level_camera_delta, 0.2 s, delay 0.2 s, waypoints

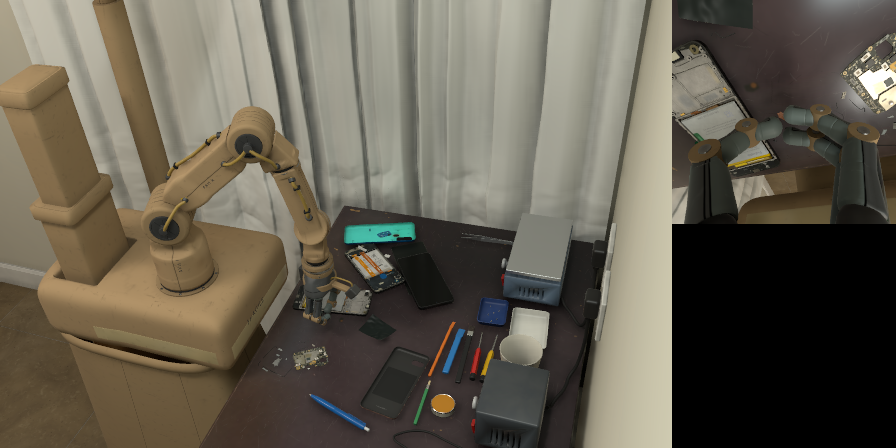R -116 1018 1027, 0 100 0, -54 0 -84, 0, tips 0 -9 108, 10 7 110, -10 5 109. Camera 1788, -6 61 79, 100 9 0

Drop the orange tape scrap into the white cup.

R590440460493489468499t500500499i500498499m500501500
